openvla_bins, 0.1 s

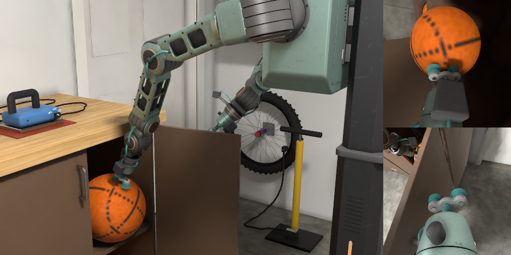R 60 28 1638, -70 68 22, 5 -27 96, 40. L -242 185 1567, -37 77 52, -68 -61 41, 0. Camera 1260, 0 -96 -26

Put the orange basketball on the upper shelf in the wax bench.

128 128 128 128 128 128 255 128 128 128 128 128 128 0
